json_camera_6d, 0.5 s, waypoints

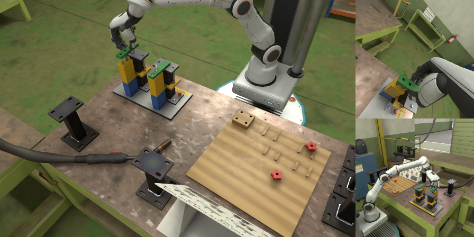R -220 -310 1240, 11 59 80, -82 -40 41, 23, tips 21 45 176, 34 90 177, 9 90 177, -14 60 80, -31 59 72. Base. Camera 981, -5 -65 -76
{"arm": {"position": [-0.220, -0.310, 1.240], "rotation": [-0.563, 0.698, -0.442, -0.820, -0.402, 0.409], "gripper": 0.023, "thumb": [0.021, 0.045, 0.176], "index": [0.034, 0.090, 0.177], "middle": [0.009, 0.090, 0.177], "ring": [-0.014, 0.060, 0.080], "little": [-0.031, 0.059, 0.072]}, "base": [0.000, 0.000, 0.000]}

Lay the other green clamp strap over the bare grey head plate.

{"arm": {"position": [-0.219, -0.307, 1.243], "rotation": [-0.563, 0.698, -0.442, -0.820, -0.403, 0.407], "gripper": 0.009, "thumb": [0.025, 0.082, 0.161], "index": [0.031, 0.070, 0.170], "middle": [0.008, 0.072, 0.169], "ring": [-0.015, 0.061, 0.079], "little": [-0.030, 0.059, 0.073]}, "base": [0.000, 0.000, 0.000]}
